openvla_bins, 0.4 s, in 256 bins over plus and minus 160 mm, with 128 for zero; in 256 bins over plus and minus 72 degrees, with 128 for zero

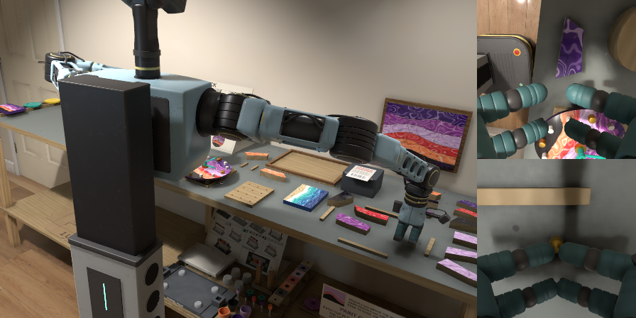R 477 244 1163, -4 93 37, -56 29 -78, 2, tips 19 -9 108, 19 9 108, -19 7 108, -19 -6 108. L -306 -64 1517, -4 93 38, 41 -33 85, 14, tips 19 15 109, 19 -15 109, -19 -15 109, -19 15 109. Base. Camera 649, 4 -93 -38

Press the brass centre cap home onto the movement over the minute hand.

77 97 151 129 109 121 0 128 129 128 128 128 128 128 128 128 128 128 128 128 128 128 128 128 128 32 128 128 128 128 128 128 128 128 128 128 128 128 128 128 128
